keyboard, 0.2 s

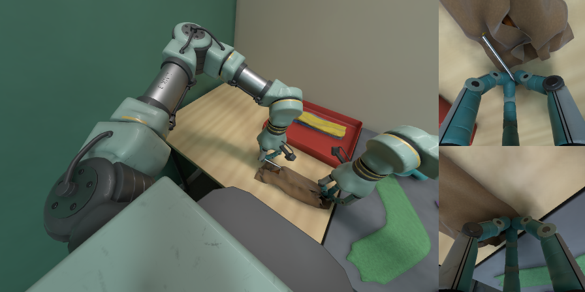R 359 467 183, 0 100 1, 91 0 -42, 2, tips 0 -11 146, 7 4 146, -7 3 146. L 174 465 328, 0 100 -1, -62 0 -79, 3, tips 0 12 146, 7 -7 145, -3 -6 143. Base. Camera 482, 0 77 64, 100 0 0

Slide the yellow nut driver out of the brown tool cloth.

R> x1 L> z24
